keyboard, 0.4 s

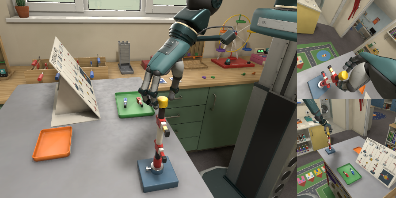R 42 221 419, 2 100 5, -81 5 -59, 38, tips 15 20 124, 24 74 126, 6 74 126. Base. Camera 1282, 2 47 88, 100 -4 0

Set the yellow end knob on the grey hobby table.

> k2 e2 j1 x17 thumb 0 5 0 index 0 -8 0 middle 0 -8 -1
